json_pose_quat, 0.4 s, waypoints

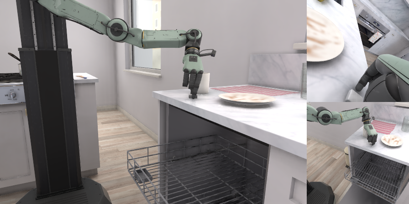R 513 560 935, -5 -7 -100, 86 -51 -1, 21, tips 20 29 148, 20 84 150, 8 52 89, -13 48 79. Camera 1250 48 1082, -89 40 -20, 41 91 0
{"arm": {"position": [0.513, 0.560, 0.935], "rotation": [0.020, 0.868, 0.494, -0.040], "gripper": 0.021, "thumb": [0.020, 0.029, 0.148], "index": [0.020, 0.084, 0.150], "middle": [0.008, 0.052, 0.089], "ring": [-0.013, 0.048, 0.079]}}

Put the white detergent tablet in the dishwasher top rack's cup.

{"arm": {"position": [0.512, 0.560, 0.934], "rotation": [0.021, 0.867, 0.496, -0.038], "gripper": 0.009, "thumb": [0.020, 0.038, 0.149], "index": [0.021, 0.075, 0.150], "middle": [0.008, 0.052, 0.090], "ring": [-0.013, 0.048, 0.080]}}
